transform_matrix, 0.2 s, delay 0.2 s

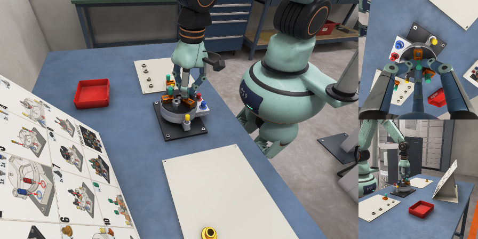R 388 93 127, 0 0 -100, 100 -1 0, 12, tips 0 -13 147, 13 8 147, -13 7 148. Base. Camera 565 538 453, -25 -69 -68, -95 30 4
matrix: 0.011 1.000 0.002 0.388 1.000 -0.011 -0.003 0.093 -0.003 0.002 -1.000 0.127; gripper: 0.012; thumb: 0.000 -0.013 0.147; index: 0.013 0.008 0.147; middle: -0.013 0.007 0.148
base: 0.000 0.000 0.000

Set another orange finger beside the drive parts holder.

matrix: 0.011 1.000 0.002 0.388 1.000 -0.011 -0.003 0.093 -0.003 0.002 -1.000 0.141; gripper: 0.000; thumb: 0.000 -0.002 0.141; index: -0.001 -0.001 0.138; middle: 0.002 -0.001 0.138
